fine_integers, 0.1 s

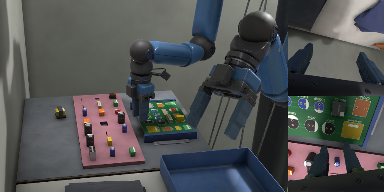R 425 -141 66, -1 1 -100, 2 100 1, 33. L 607 379 315, 65 20 -73, -7 98 20, 94. Base. Camera 1130 907 700, -52 -75 -41, -83 55 3
42532,-14067,6589,-384,-31361,-94,3303,60665,37944,31486,33,24116,2796,9400,0,0,0

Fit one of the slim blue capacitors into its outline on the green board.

46584,-14663,6505,1579,-31396,-9,3303,60664,37934,31485,29,24113,2774,9400,2,-6,-1
